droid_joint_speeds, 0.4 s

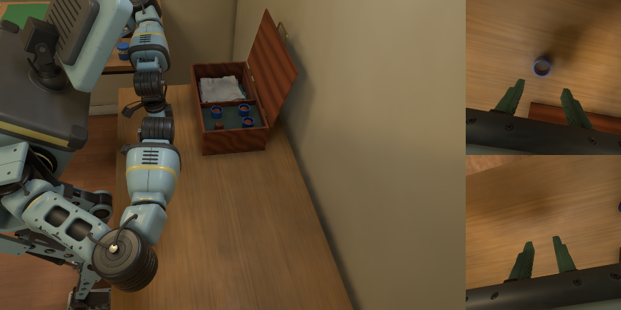R joints 135 49 -86 129 -76 95 -98, 391 -187 140, 0 0 -100, 1 100 0, 32. L joints 148 21 -104 122 99 -75 97, 402 45 105, 13 0 -99, 2 100 0, 60. Torso joints 310. Base. Camera 407 -810 959, 18 64 -74, 98 -19 7

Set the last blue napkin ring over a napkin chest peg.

[0.00, 0.00, 0.00, 0.00, 0.00, 0.00, 0.00, 0.71, -0.12, -0.09, -0.09, 0.02, -0.18, 0.08, 0.14, 0.45, 0.000, 0.000, 0.000, 0.000]
